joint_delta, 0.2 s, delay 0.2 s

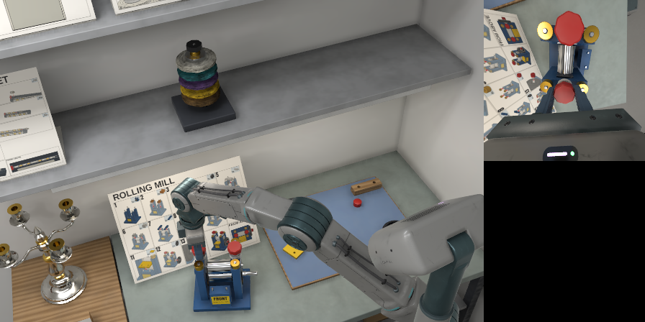R joints -52 46 -18 68 14 68 135, 527 430 198, 0 0 -100, -98 18 0, 39. Torso joints 579. Base. Camera -442 553 1417, 71 -20 -68, -33 -94 -6

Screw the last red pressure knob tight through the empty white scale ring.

R515497526501480497397515 B500500500
